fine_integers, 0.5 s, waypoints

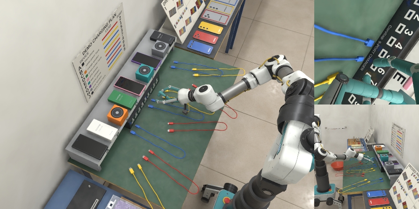R 631 -257 45, 83 8 -55, 55 5 84, 49, tips 0 53 154, 17 10 200, -17 10 200. Base. Camera 223 572 1385, 25 -49 -83, -90 -44 -1
63105,-25657,4535,15535,17157,9269,4941,0,5349,15403,1718,1011,19987,-1716,1008,19987,0,0,0

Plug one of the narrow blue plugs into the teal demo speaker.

65772,-26152,207,15286,17346,9451,4847,0,5348,15397,1692,1000,19980,-1692,1001,19980,0,18,1
